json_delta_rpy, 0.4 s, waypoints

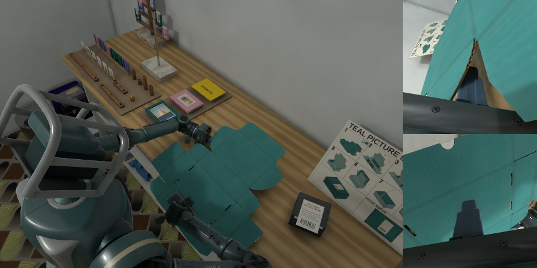R 361 -13 895, 49 40 -78, -9 91 41, 0. L 648 111 904, 32 -93 -19, -11 16 -98, 0. Base. Camera 10 -520 1941, 44 53 -73, 77 -64 0

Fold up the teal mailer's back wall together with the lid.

{"right": {"position": {"x": 74.7, "y": 50.0, "z": -7.3}, "rotation": {"roll": -0.7, "pitch": -13.9, "yaw": -3.1}}, "left": {"position": {"x": -1.2, "y": -0.2, "z": 0.9}}, "base": {"forward": -0.2, "left": 0.0, "turn_left": 0.0}}
